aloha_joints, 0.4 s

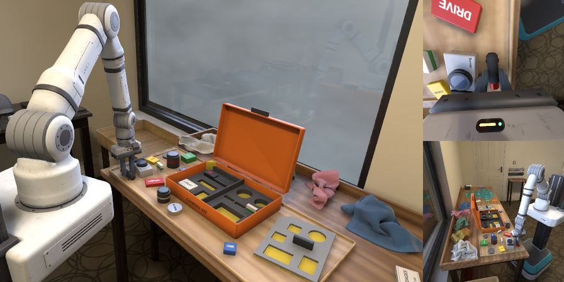R joints -13 47 120 0 13 -54, 486 96 33, 0 0 -100, -92 40 0, 23. Torso joints 573. Camera -399 -601 645, 86 33 -39, 37 -93 5
[-0.220, 0.818, 2.100, 0.008, 0.222, -0.946, 0.21, 0.573]

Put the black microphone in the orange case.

[-0.220, 0.803, 2.106, 0.008, 0.232, -0.945, 0.00, 0.573]
